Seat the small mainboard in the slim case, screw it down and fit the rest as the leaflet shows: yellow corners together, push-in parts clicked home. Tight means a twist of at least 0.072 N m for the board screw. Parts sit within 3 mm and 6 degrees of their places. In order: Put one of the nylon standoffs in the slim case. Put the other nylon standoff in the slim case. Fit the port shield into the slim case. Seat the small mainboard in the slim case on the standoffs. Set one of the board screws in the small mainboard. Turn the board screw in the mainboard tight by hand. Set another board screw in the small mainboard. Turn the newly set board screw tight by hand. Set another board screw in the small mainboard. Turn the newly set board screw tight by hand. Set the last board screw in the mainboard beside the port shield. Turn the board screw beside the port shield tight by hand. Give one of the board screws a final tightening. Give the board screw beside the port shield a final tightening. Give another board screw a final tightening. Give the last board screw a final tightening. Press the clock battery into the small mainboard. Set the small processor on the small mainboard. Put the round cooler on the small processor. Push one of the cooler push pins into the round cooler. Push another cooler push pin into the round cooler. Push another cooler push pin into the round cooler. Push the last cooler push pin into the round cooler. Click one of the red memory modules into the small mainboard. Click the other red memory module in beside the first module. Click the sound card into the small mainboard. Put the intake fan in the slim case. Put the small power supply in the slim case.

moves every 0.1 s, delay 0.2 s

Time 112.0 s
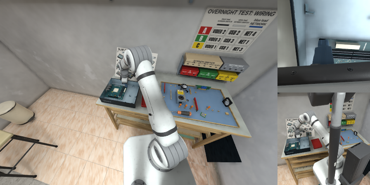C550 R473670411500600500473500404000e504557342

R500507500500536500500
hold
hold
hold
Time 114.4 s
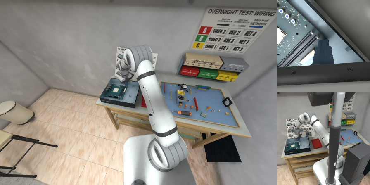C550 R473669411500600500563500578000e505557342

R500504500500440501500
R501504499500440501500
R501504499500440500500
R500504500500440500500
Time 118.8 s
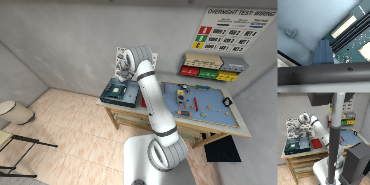C550 R473670411500600500420500440000e504558342

R500501500500476500500
R500501500500453500500
R500503500500442500500
R500504500500440501500
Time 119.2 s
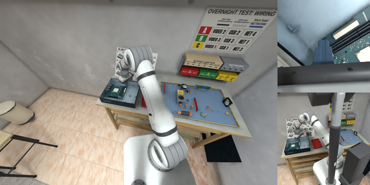C550 R473669411500600500446500416000e504557342

R500504499500440501500
R500504500500440500500
R500504500500440500500
R500504500499440500500
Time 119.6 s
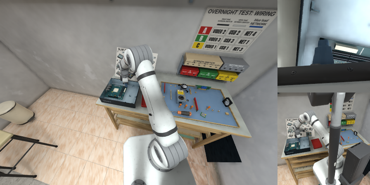C550 R473669411500600500532500405000e505557342

R500504500499440500500
R500504500500440500500
R500504499500440501500
R500503499500440501500
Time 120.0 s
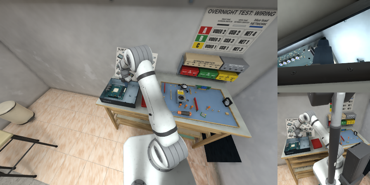C550 R473669411500600500594500466000e504557342

R500503500500440500500
R500504500500440500500
R500504500500440500500
R501504500500440500500
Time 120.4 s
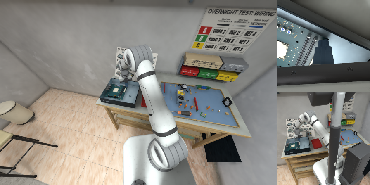C550 R473669410500600500579500562000e505557342

R500504500500440500500
R500504500500440500500
R500504500500440500500
R500503500500440500500
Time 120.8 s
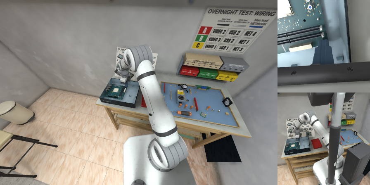C550 R473669411500600500512500599000e505557342

R500503500500440500500
R500504500500440500500
R500504499499440500500
R500504499499440500500
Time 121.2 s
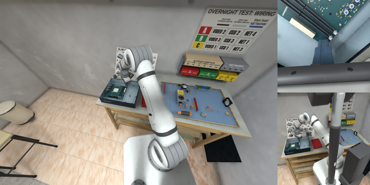C550 R473669411500600500423500563000e504557342

R500504500500440501500
R500504500500444501500
R500507500500465500500
R500510500500491500500
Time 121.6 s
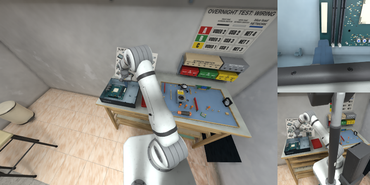C550 R473669411500600500400500492000e504557342

R500509500500523500500
R500508500500548500500
R500508500500559500500
R500508500500561500500
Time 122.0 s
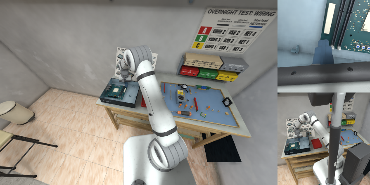C550 R473670411500600500401500516000e504558342

R500508500500561499500
R500508500500561499500
R500508500500561500500
R500508500500562500500
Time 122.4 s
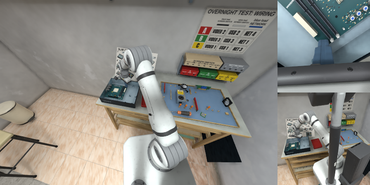C550 R473670411500600500450500587000e504558342

R500508500500562500500
R500508500500561500500
R500508500500561500500
R500508500499561499500
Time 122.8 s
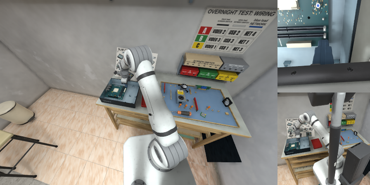C550 R473670411500600501537500593000e504557342

R500508500499561500500
R500508500500561500500
R500508500500562500500
R500508500500562499500
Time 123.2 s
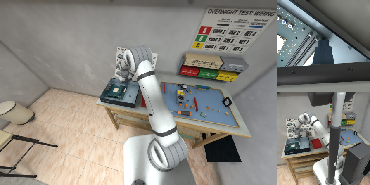C550 R473670411500600500598500518000e504558342

R500508500500561499500
R500508500500561500500
R500508500500561500500
R500508500500561500500
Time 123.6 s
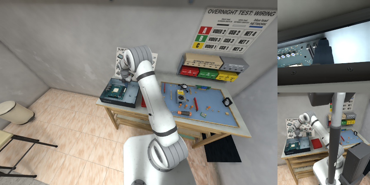C550 R473670411500600500576500434000e504558342

R500508500500561500500
R500507500500562500500
R500507500500562499500
R500507500500561499500
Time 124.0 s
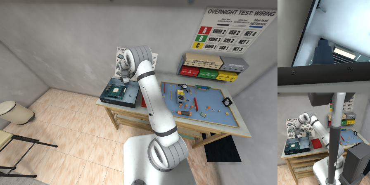C550 R473670411500600500507500400000e504558342

R500507500501561500500
R500507500501557500500
R500507500500537500500
hold
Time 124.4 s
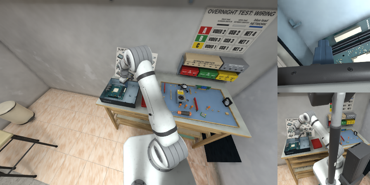C550 R473670411500600500428500430000e504558342

hold
hold
R500504500
R500501500500497500500
R500500500500476500500
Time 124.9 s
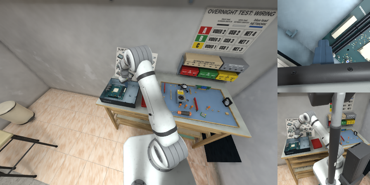C550 R473670410500600500421500439000e504558342

R500501500500453500500
R500504500500442500500
R500504500500440500500
R500504499499440500500
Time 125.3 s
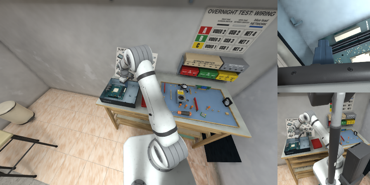C550 R473669411500600500466500406000e504557342

R500504500499440500500
R500504500500440501500
R501504500500440501500
R501503499500440500500
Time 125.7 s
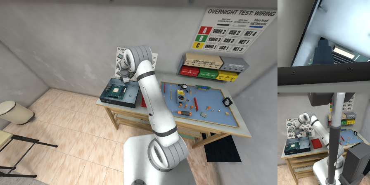C550 R473669410500600500553500415000e504557342

R500504500500440500500
R499504500499440500500
R500504500499440500500
R500504500500440500500
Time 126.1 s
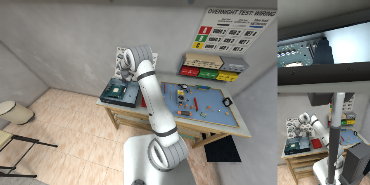C550 R473669411500600500599500488000e504557342

R500504500500440501500
R500503500500440500500
R501504500500440500500
R500504499500440500500
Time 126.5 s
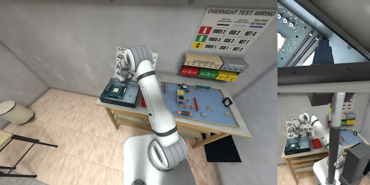C550 R473669411500600500571500570000e504557342

R500504500500440500500
R500503500500440500500
R500504500499440500500
R500504500499440500500
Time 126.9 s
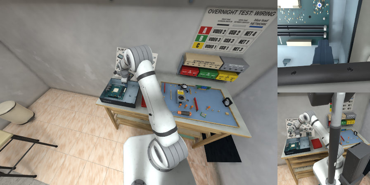C550 R473669411500600500490500599000e504557342

R500504500500440501500
R500503499500440501500
R500503499500440500500
R500504500500440500500
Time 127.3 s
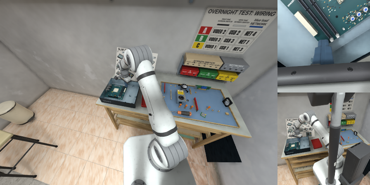C550 R473669410500600500416500554000e504557342

R500505500500444501500
R501508500500465501500
R500510500500491500500
R500509500500523500500
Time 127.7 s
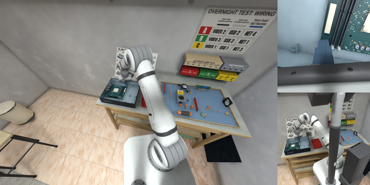C550 R473670411500600500401500483000e504557342

R500508500500548500500
R500508500500559500500
R500508500500561499500
R500508500500561499500
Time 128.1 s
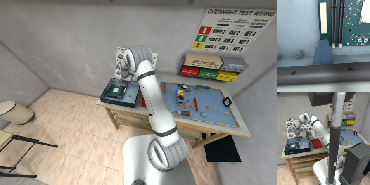C550 R473670411500600500407499537000e504558342

R500508501500561500500
R500508501500561500500
R500508501500562500500
R500508501500562499500
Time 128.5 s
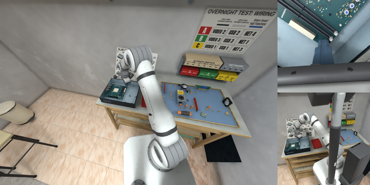C550 R473670411500600500471500596000e504558343

R501508501500561499500
R501508500500561500500
R501508500500561500500
R501508500500561499500
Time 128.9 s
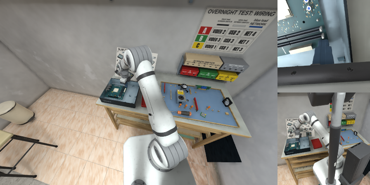C550 R473670411500600500557500582000e504558342

R501508500500561499500
R501508500500562500500
R501508500500562500500
R501508500500561500500
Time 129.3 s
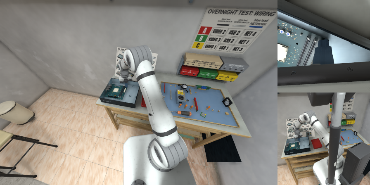C550 R473670411500600500600500507000e504558342

R501507500500561500500
R501507500499561500500
R501507500499561499500
R500507499500561499500
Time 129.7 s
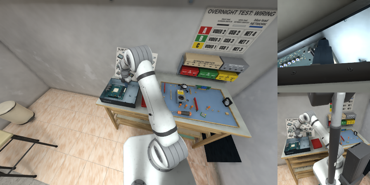C550 R473670411499600500568500427000e504558342

R500507499500562499500
R500507499500562500500
R500507500500561500500
R500507500500561499500
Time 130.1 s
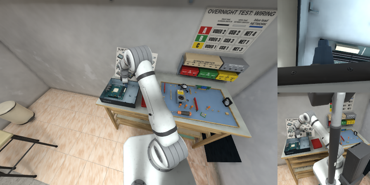C550 R473670411500600500485500401000e504558342

R500507500500557499500
R500507500500536500500
R500507500500514500500
hold
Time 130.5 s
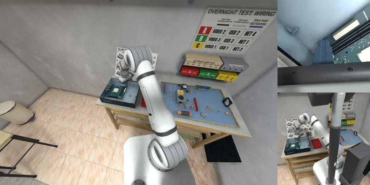C550 R473670411500600500421500439000e504558343

hold
R500504500500501500500
R500501500500497500500
R500501500500476500500
R500502500500453500500
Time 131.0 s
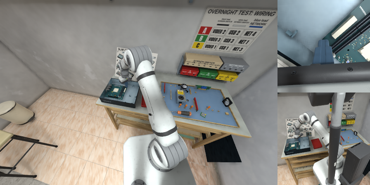C550 R473670410500600500422500438000e504558342

R500503500500442501500
R500504500500440501500
R500503499500440500500
R500504499500440500500
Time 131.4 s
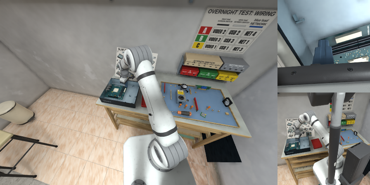C550 R473669411500600500488500401000e505557342

R500504500499440500500
R500504500499440500500
R500504500500440501500
R500504500500440501500
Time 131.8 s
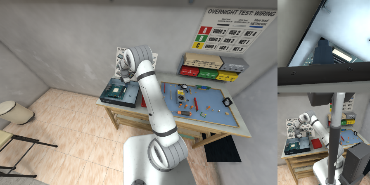C550 R473669411500600500562500421000e504557342

R501503500500440500500
R500504500500440500500
R500504500500440500500
R500504500500440500500
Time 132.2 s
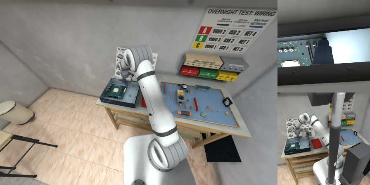C550 R473669411500600500600500499000e504557342

R500503500500440500500
R500503500499440500500
R500504499499440500500
R500505500500440500500
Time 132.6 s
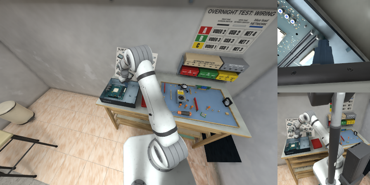C550 R473669411500600500563500577000e504557342

R500504500500440501500
R500503500500440501500
R500503500500440500500
R500504499500440500500
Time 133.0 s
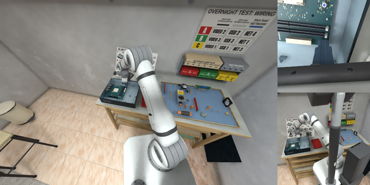C550 R473669411500600500479500598000e505557342

R500504499500440500500
R500504500500440500500
R500504500500440501500
R500504500500444501500
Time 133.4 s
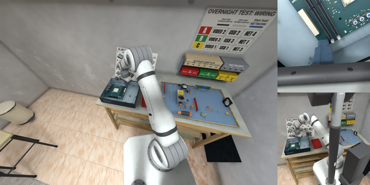C550 R473669410500600500406500534000e504557342

R501507500500465500500
R500510500500491500500
R500509500500522500500
R499508500500547500500
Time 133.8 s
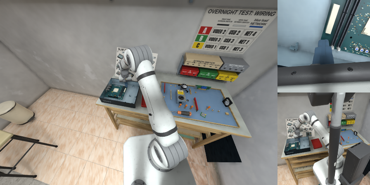C550 R473670411500600500402500482000e504558342

R500508500500558500500
R500508500500560500500
R500508501500561499500
R500508501500561499500
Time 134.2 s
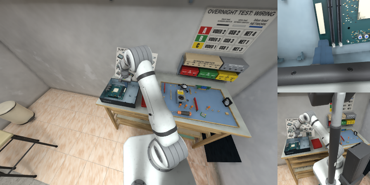C550 R473670411500600500411500546000e504558342

R500508501500561500500
R500508501500561500500
R500508501500560500500
R501508501500560499500
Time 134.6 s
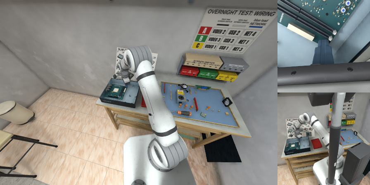C550 R473670411500600500480500598000e504558343

R501508501500561499500
R501508500500561499500
R501508500500561500500
R501508500500560500500
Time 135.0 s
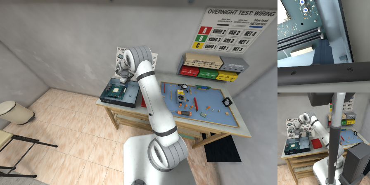C550 R473670411500600500564500577000e504558343

R501508500500560499500
R501508500500561499500
R501508500500561499500
R501508500500561500500
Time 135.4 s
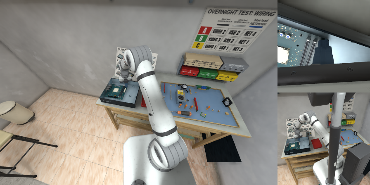C550 R473670411500600500600500500000e504558343

R501508500500560500500
R501508500500560500500
R501508499500561499500
R501508499500557499500
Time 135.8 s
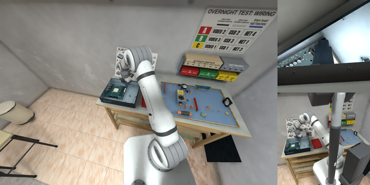C550 R473670411500600500563500423000e504558343

R501508499500536500500
hold
hold
hold
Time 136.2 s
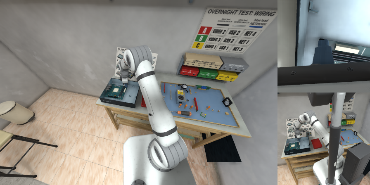C550 R473670411500600501503501400000e504558342

R501505500
R501502500499500499514
hold
R500502500
hold
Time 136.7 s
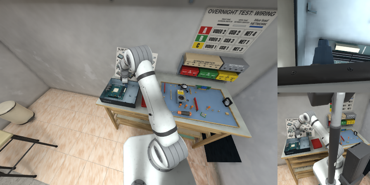C550 R473670410500600500503500400001e504558342

hold
hold
R500506500
R500508500500500500486
R500508500
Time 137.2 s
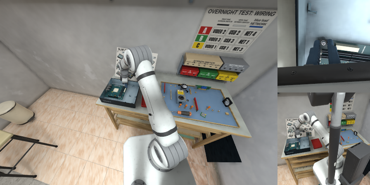C550 R473670410500600500503500400014e504558342

hold
hold
hold
hold
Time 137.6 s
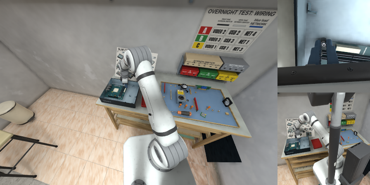C550 R473671411500600500503500400008e504558343

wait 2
R500504500500515500500
R500504500501530500500
R500504500501535500500
R500504500500533500500
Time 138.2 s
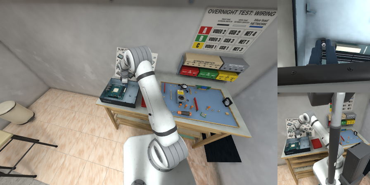C550 R473671411500600500488500401008e504558343

R500504500500521500500
hold
hold
hold
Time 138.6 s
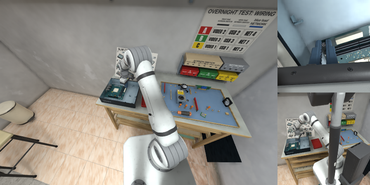C550 R473671411500600500452500412008e504558342

R500504500500500500514
R500504500500500500505
hold
hold
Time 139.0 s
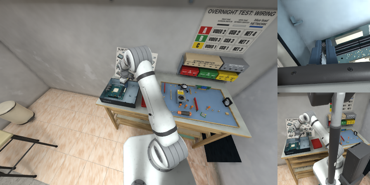C550 R473671411500600500452500412014e504558342

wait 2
R502492499
R507481498500500500509
R518473493500498500500
R529472489500495500500
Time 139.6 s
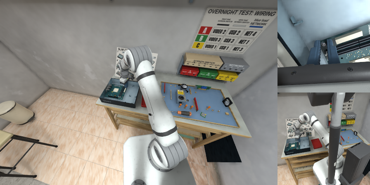C550 R474668410500600500452500412013e506555340

R540475486500493500500
R547482483499491500500
R550489482499491500500
R551494481500491500500
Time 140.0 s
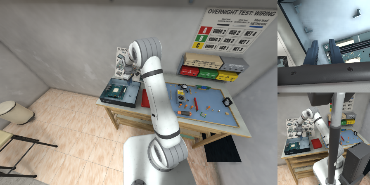C550 R490654405500600500461500408022e515544332

R552497481500490500500
R552499481500490500500
R552502481499490499500
R552503481499489499500
